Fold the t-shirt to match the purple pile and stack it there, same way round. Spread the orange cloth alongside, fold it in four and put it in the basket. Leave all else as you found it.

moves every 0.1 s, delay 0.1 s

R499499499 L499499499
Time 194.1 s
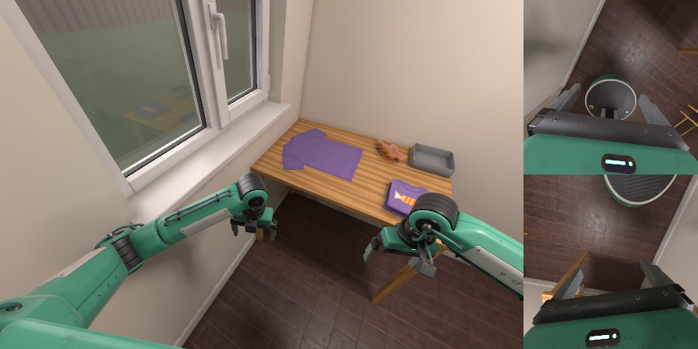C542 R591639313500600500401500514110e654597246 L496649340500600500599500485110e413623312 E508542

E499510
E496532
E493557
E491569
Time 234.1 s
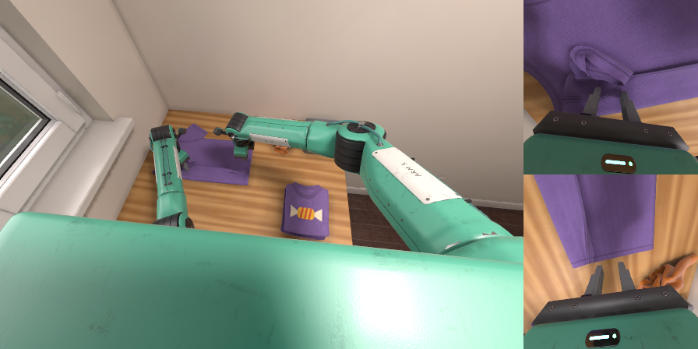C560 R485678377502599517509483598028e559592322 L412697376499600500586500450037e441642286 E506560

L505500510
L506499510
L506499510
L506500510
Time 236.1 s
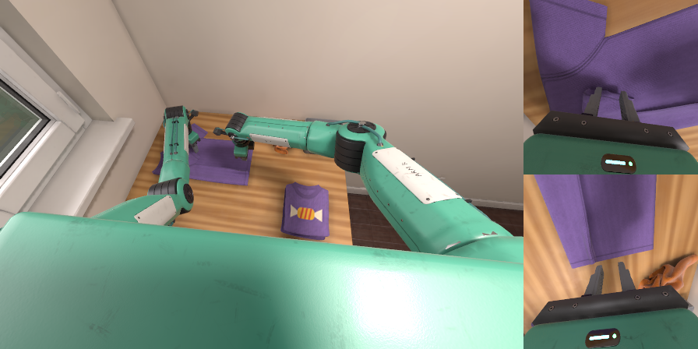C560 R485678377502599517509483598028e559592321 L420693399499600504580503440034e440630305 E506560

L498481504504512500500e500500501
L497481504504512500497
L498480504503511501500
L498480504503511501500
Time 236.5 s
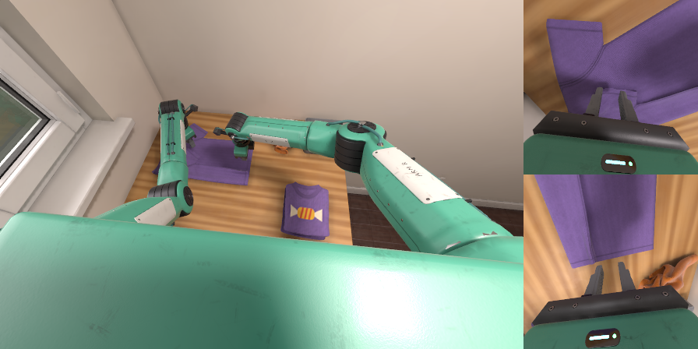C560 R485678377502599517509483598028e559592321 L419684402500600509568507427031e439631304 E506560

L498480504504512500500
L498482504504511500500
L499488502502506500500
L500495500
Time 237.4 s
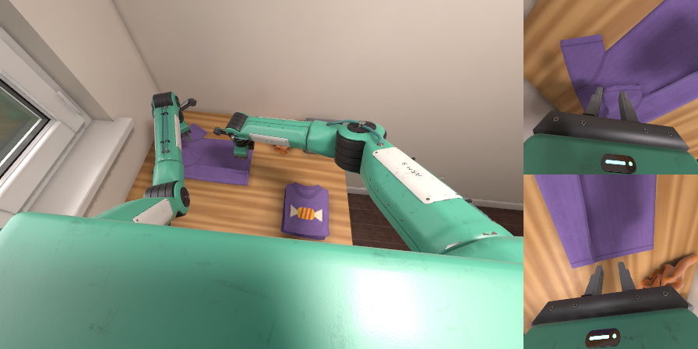C560 R485678377502599517509483598028e559592322 L418678404501599514557511419031e437631305 E506560

B529512500
B538516501
B544518501
B545518501
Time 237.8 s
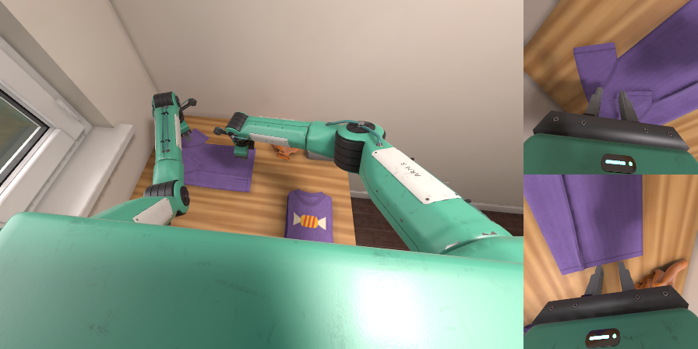C560 R485678378501599517509483598028e557592325 L418678405501599514557511419031e436630308 E506560

B543518500
B537515500
B528511500
B516507501
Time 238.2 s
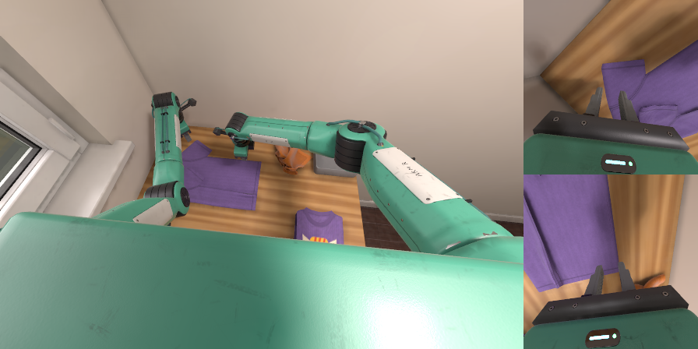C560 R485678377502599517509483598028e559592322 L418678403501599514557510419031e437631304 E506560

hold
hold
hold
hold
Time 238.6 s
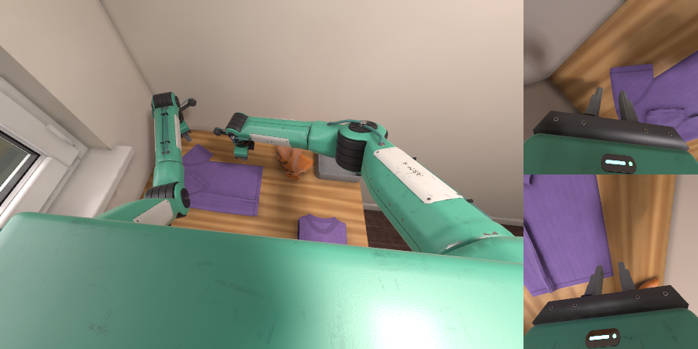C560 R485677377502599517509483598028e559592322 L418677403501599514557511419031e438631304 E506560

hold
hold
hold
hold
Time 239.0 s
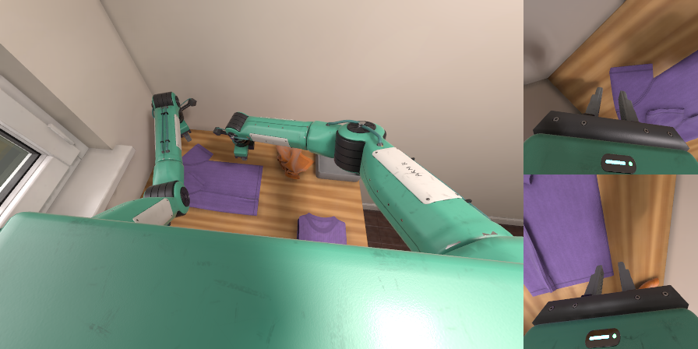C560 R485678377502599517509483598028e559592321 L418678404501599514557510419031e437631304 E506560

hold
hold
R501501499 L501500499
R500507499e497508499 L500506499e499505503
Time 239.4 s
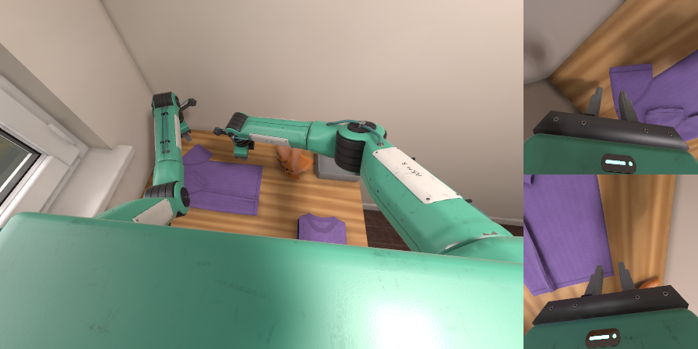C560 R485678377502599517509483598028e559592322 L418678404501599514557511419031e437631304 E506560

R500514499e498517500 L500514499e499514503
R501520498e498523500 L501521499e500520503
R501522499e498523499 L501522499e500520503
R501520499e498522499 L501519499e500519503
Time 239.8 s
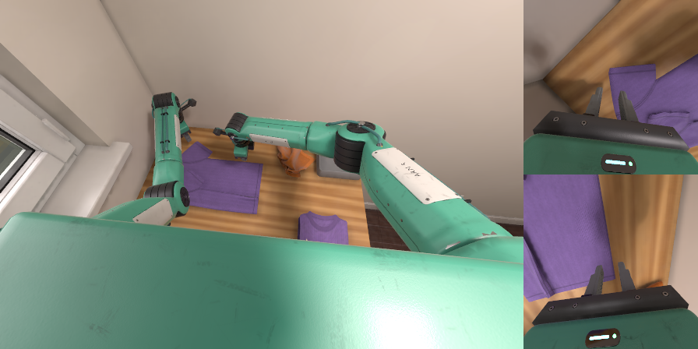C560 R485678377502599517509483598028e559593321 L418678404501599514557511419031e437632304 E506560

R501513499e498517500 L501513498e499515503
R501504499
hold
hold
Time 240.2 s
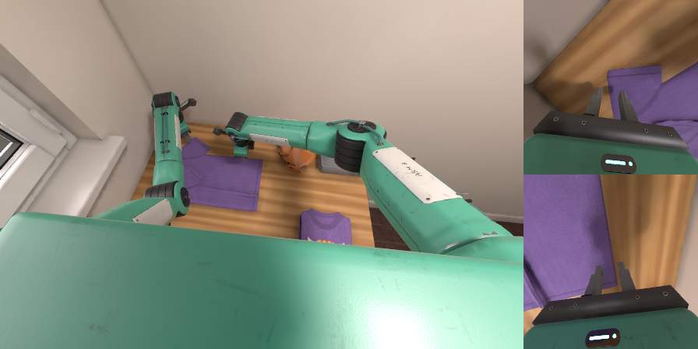C560 R485677377501599517509483598028e559592321 L418678403501599514557511419031e437631304 E506560

R501500498
hold
L501499500500501500500
R503500498499500500500 L502499499499503500500
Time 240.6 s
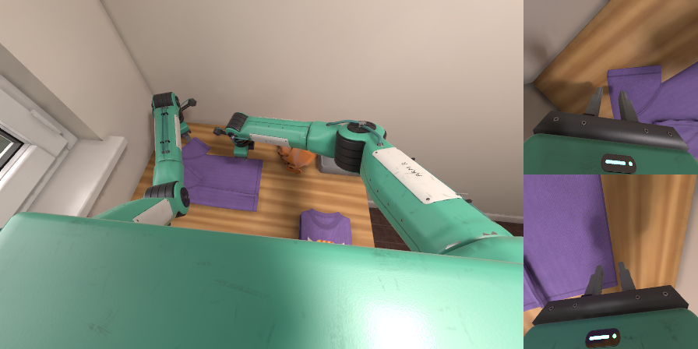C560 R485678377502599517509483598028e559592321 L418678404501599514557511419031e437631304 E506560

R506500497 L502500499499506501500
R508500497498500500500 L503500499499509501500
R508500497497500501500 L504500499498511501500
R509501496497500501500 L504501499498512501500
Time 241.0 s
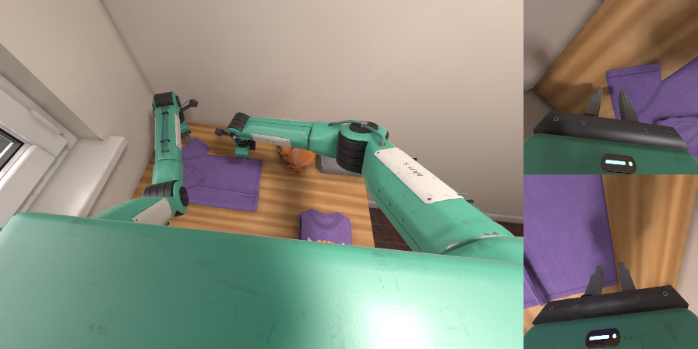C560 R487678377501599514509486599028e561592322 L419678404502599512548510413031e436630305 E506560

R510502496497500500500 L504501499498513501500
R511502496497500500500 L504501498497514501500
R511501495497500500500 L505500499497515501500
R511501495496500501500 L505500499498515501500
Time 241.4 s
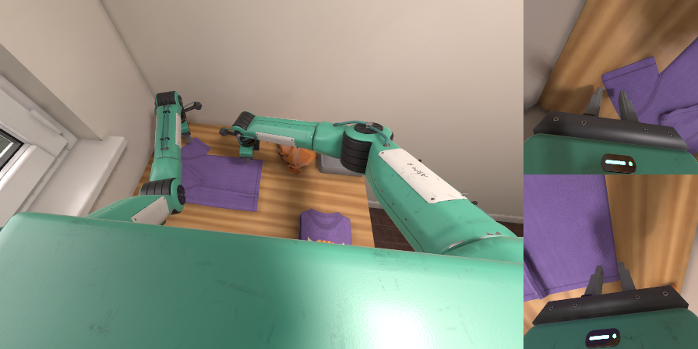C560 R491679375501600510509490599028e564593321 L420679404502600507530506405031e434628307 E506560

R510501496496500501500 L505501499498515501500
R511502496497501500500 L504501499498514501500
R510502495497501500500 L504501499498513501500
R509501496497500500500 L503501499498512501500
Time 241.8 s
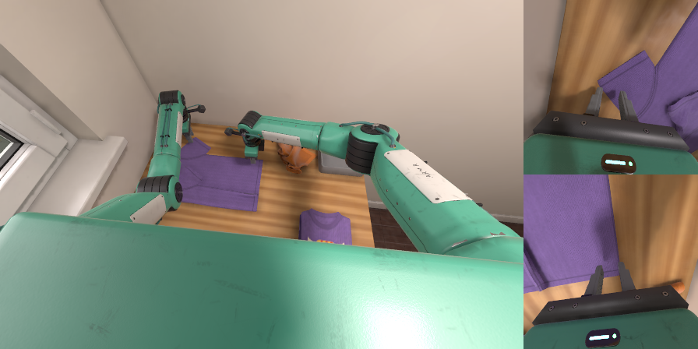C560 R495680374500600504510496599028e567594321 L422680404502600504508503400031e432627309 E506560

R508500497497500500500 L503500499498511501500
R507500497498500500500 L503499499498510501500
R506501497499500501500 L503499498499508501500
R504500497499500501500 L502500498
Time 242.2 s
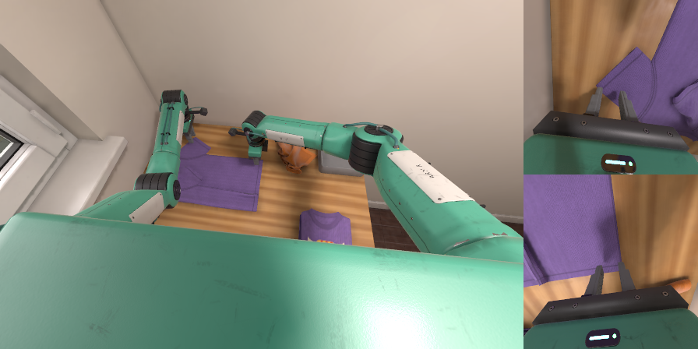C560 R498681373500600501510499599028e569594321 L423681404500600500492500400031e431626310 E506560

hold
hold
hold
hold
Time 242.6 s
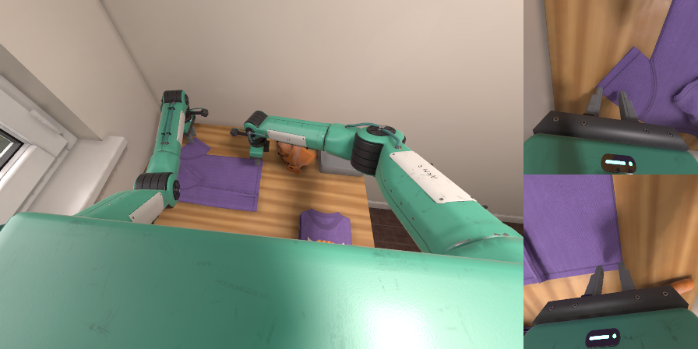C560 R499681373500600500510500599028e570594321 L423681404500600500490500400031e431626310 E506560

hold
R501501499 L502500499
R502504500 L502503498
R502505500 L502504498
R502505499 L501504498
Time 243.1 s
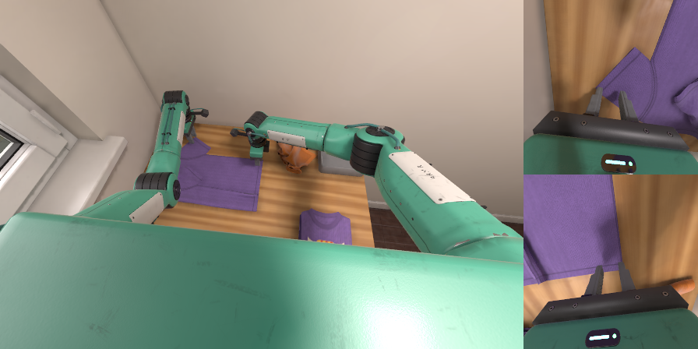C560 R499683373500600500510500599028e569595320 L423683404500600500490500400031e431626310 E506560

R502504499500500499500 L501503499
R503504499 L502503498499500500500
R503504500 L502503498
R502504500 L501504498
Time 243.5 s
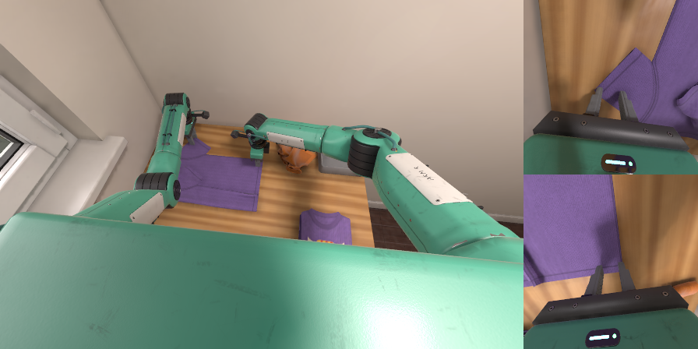C560 R500685373501600500510500599028e568596320 L424685404500600499490499400031e432625310 E506560

R501503499 L501503499
R501503498 L501502499
R501502499 L501501499
R501502499 L501502499
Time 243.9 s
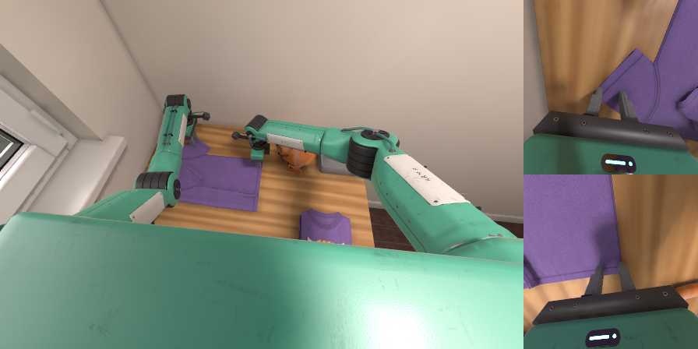C560 R500687373501600500510500599028e567597319 L424687404500600499490499400031e432625310 E506560

R500502499 L501502499
R500503498 L501502498500500500497
R501498499 L501499498
hold
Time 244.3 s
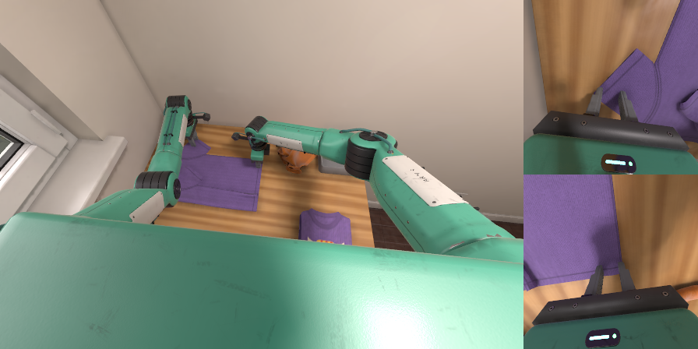C560 R500688373500600500510500599028e567597320 L424687404500600500490500400028e431625311 E506560

L500499499
hold
hold
hold
L501499499500500500503
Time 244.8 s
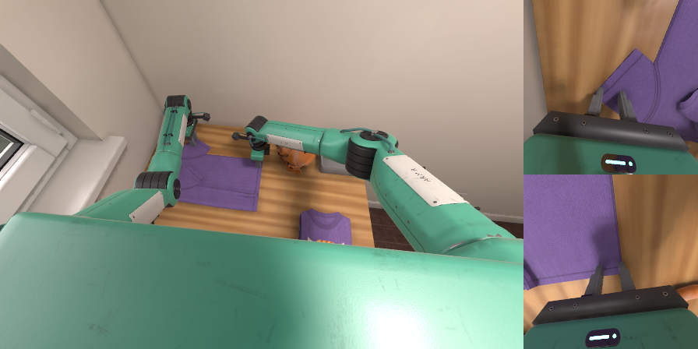C560 R500687373500600500510500599028e567597319 L424687404500600499490499400028e431625311 E506560

R500501499 L501500499
R500502499 L501501498
R501502498 L501501498500500500497
R501503499
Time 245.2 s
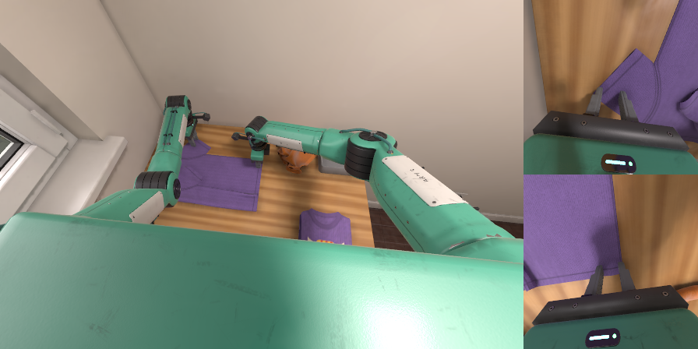C560 R500688374500600500510500599028e567597319 L424687404501600500490500400028e431625311 E506560

L501502499
hold
R501502499
R501502498501500500497 L501502498500500501497
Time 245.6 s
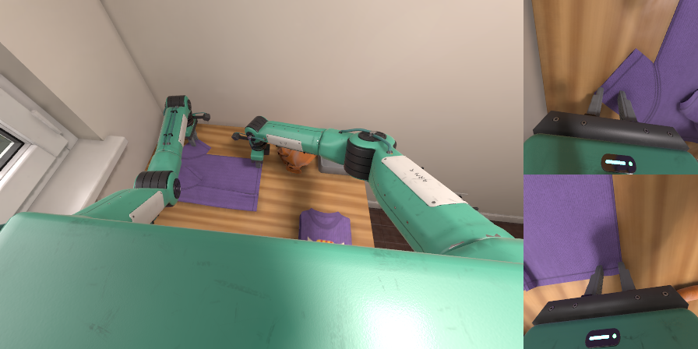C560 R500688374500600500510500599028e566597320 L424687404501600500490500400028e431625311 E506560

R501502497 L500502497500500501496
R501502496500500500497 L500502495500501500497
R500502495 L500502495
R500502495500500500496 L500502495499500500496
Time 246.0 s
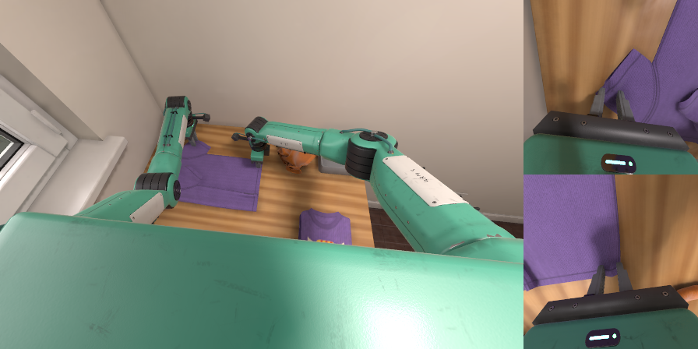C560 R500688373500600500510500599022e567597320 L424687403500600500490501401022e431626310 E506560

R501502495 L500502495
R501502496500500500496 L500502495500500500496
R501503496 L500502494
R501503496500500500496 L500502494499500500496
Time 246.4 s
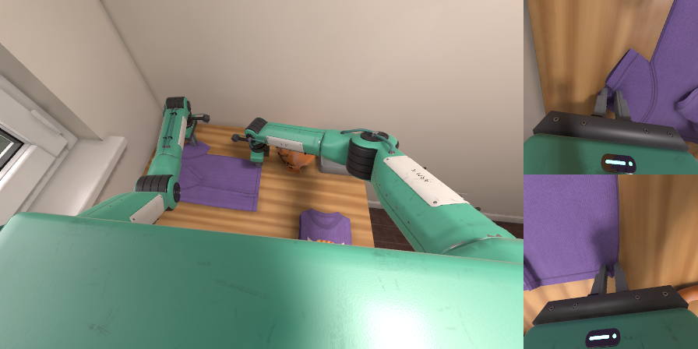C560 R499688372500600500510500600014e567598319 L423687402500600501490501401014e431627308 E506560

R501502495 L500503495
R501502495500500500495 L500503495499500500495
R501503494500500500495 L500502493500500500495
R501503494 L500502493
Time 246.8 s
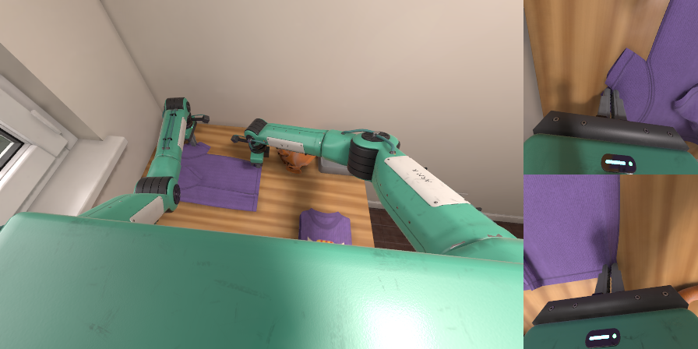C560 R499688371500600500510500600004e568598319 L423687401501600500490500401004e431628307 E506560

hold
R501502497
R501502498500500500490 L501503498
R501503498
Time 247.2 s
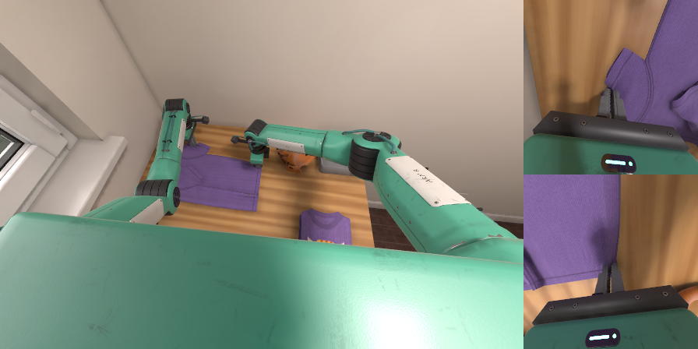C560 R499688370500600500510500600004e569598319 L423687400501600501490501401004e431629306 E506560

L501502498
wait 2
R501502498 L501501498499500501500
R501501498499500500500 L501500498
R501500498 L501497498
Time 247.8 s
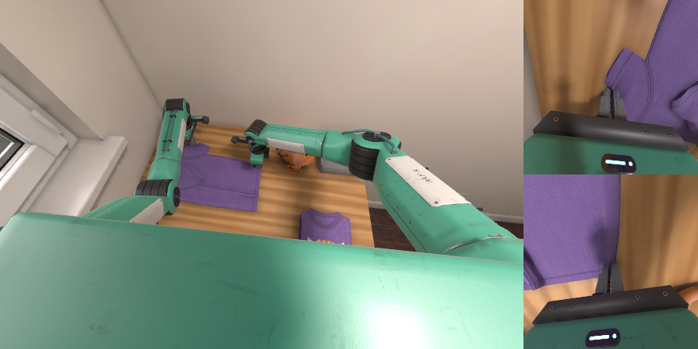C560 R499688370500600500510500600004e569598319 L423687400500600500490500401004e431629307 E506560

R501498498 L501493498
R501497497 L500489498
R501496497 L500486497
R501494498 L500484496
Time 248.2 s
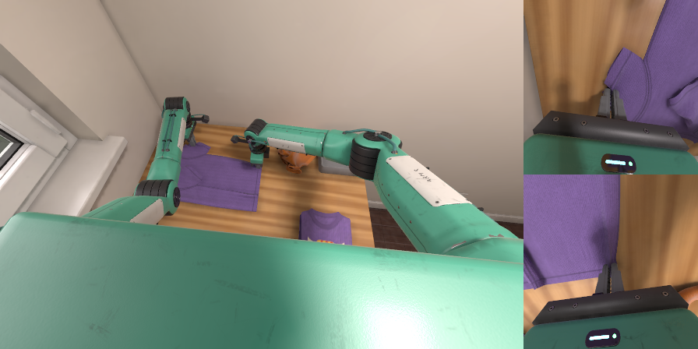C560 R499687369500600500510500600004e570597319 L423684399500600500490500401004e431629306 E506560

R501493498 L500483495
R501493497502500500500 L500482493502499500500
R501493496504500500500 L500482491504499500500
R501493496505500500500 L500482489505500500500
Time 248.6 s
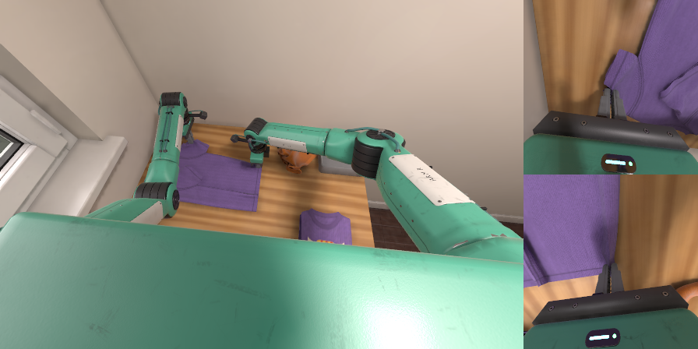C560 R499685368500600501510499600004e572596320 L423677397500600502490502400004e430632302 E506560

R500493496505500500500 L499482488506500499500
R500493496506500500500 L499483487506500499500
R500494495506500500500 L499484486506500499500
R501495494506500499500 L499486484506500500500
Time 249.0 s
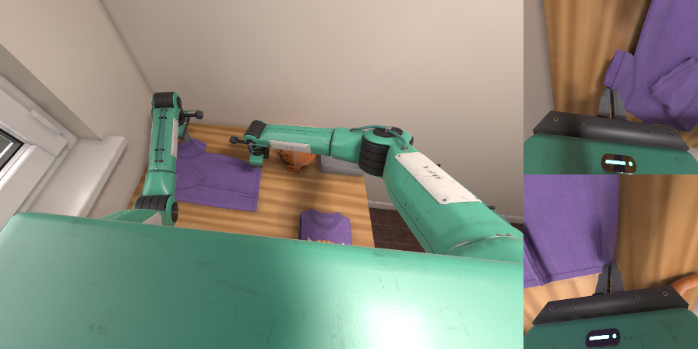C560 R499682367501600510510490599004e576594320 L423670392501599510490510401004e429637294 E506560

R500495494506500499500 L499487482506500500500
R500495494506500500500 L499488481506500499500e502511480
R500495494505500500500 L499489481506500499500
R501496494505500499500 L499491480506500499500
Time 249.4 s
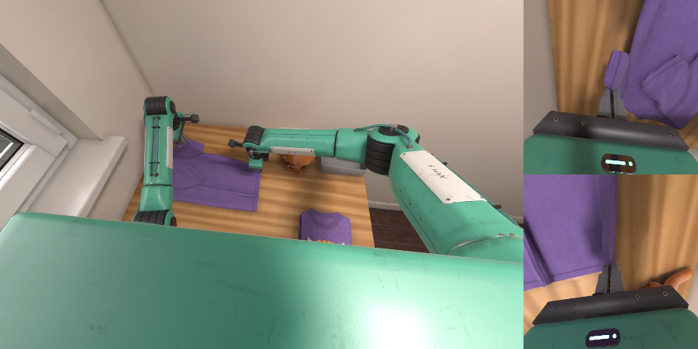C560 R499680365501598518510482598003e578593320 L422665385502598520490520402004e429642284 E506560

R500497494506500499500 L499492480507500499500
R500497493506500500500 L499494479507500500500
R500497493506500500500 L499495478506500500500
R500498493506500499500 L498497478506500499500
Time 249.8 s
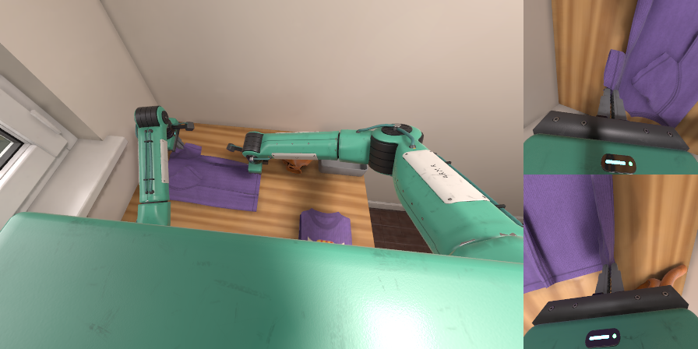C560 R499679363502597526510474596003e580593320 L421662376502596529490529405004e428646273 E506560

R500499493506500499500 L498499478506500499500e504507472
R500499493507500500500 L499501478507500499500
R500500493507500500500 L499501478507500500500
R500501492506500499500 L499503478507500500500
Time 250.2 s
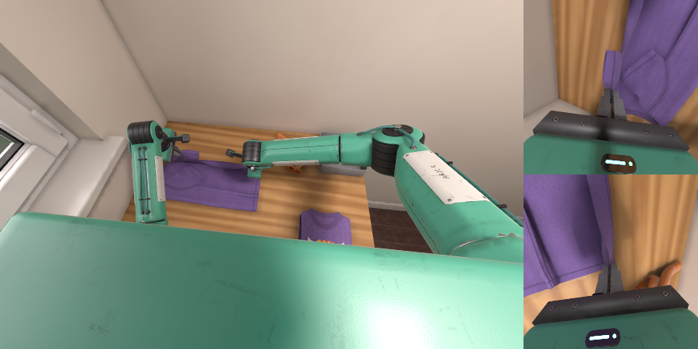C560 R498679360503594535509465593003e580594320 L420662367504592539491539408004e429650259 E506560

R500501493506500499500 L498505479507500499500
R500501494507500499500 L498507479507500499500
R501502494507500499500 L498508480507500500500e507503467
R500502493506500499500 L499509481507500500500
